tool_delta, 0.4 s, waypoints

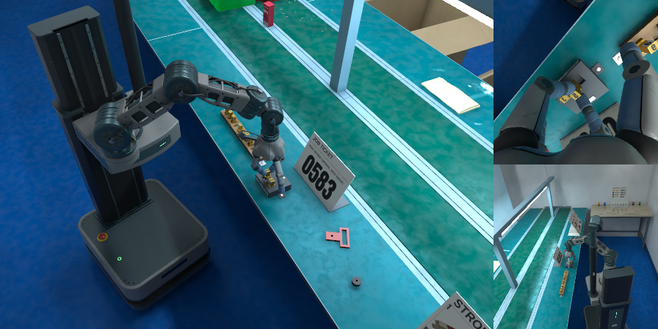R 77 1110 1034, 0 100 0, 89 0 45, 9, tips 0 -15 157, 98 0 155, 0 13 157, -98 0 155. Base. Camera 1935, 0 72 69, 100 0 0

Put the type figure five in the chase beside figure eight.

R499500514499500499491t500508496i501500500m500487493r500500500 B500500500
